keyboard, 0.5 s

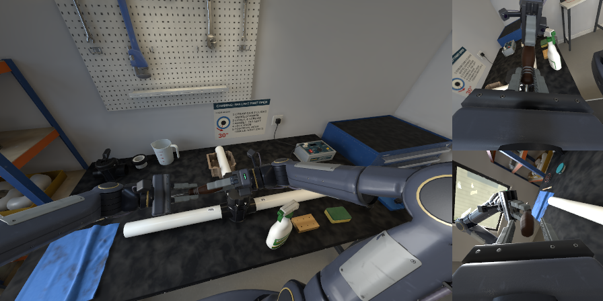R -39 401 331, -96 26 -5, 20 84 51, 55. L -105 414 325, 89 30 35, 17 48 -86, 25. Base. Camera 743, 0 60 80, 100 0 0

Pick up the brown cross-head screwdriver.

R> a30 f8 s2 L> x25
